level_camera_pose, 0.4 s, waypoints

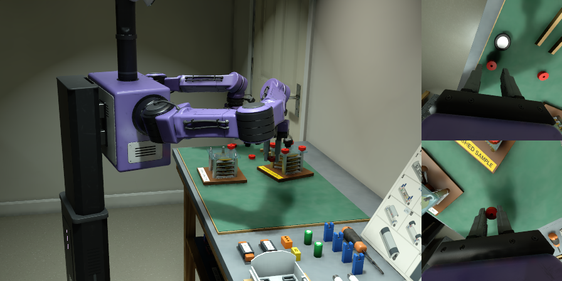R 205 546 1561, 0 100 0, 96 0 -26, 24. L 105 607 2005, 0 100 0, 47 0 -88, 42. Base. Camera 673, 0 30 95, 100 -2 0
R551637640500600500596500474024 L526652751500600500547500412042 B500500500

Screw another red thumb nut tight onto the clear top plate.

R531633655500600500592499539013
